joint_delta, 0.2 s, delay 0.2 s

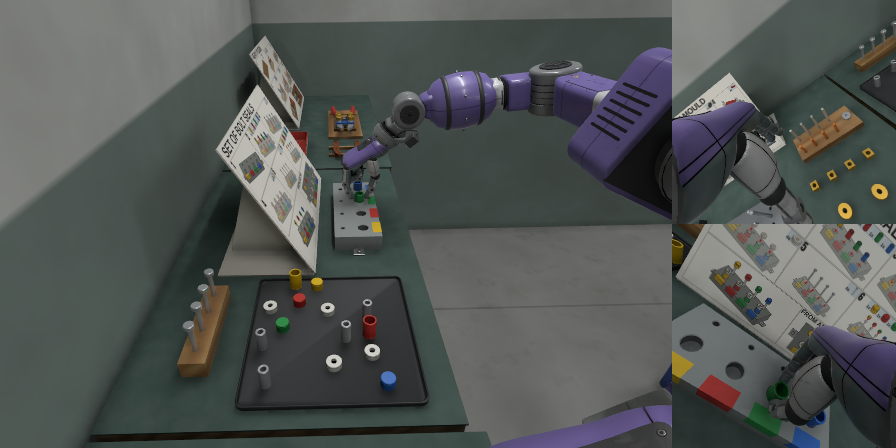R joints -33 86 54 91 90 -43 -5, 475 -533 52, 0 -2 -100, 100 2 0, 13, tips 16 26 124, 15 63 126, 7 45 63, -10 43 56. L joints 134 76 -77 137 78 -87 60, 430 238 232, 0 0 -100, -100 0 0, 96, tips 15 12 123, 21 -106 124, 4 -106 125, -13 -107 122. Torso joints 352. Base. Camera 528 326 516, 0 -84 -54, -100 1 -1

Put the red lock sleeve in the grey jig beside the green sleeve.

R532484533572423432605509t499496500i500509500m499500508r500498507 L500500500500500500499500 B500500500
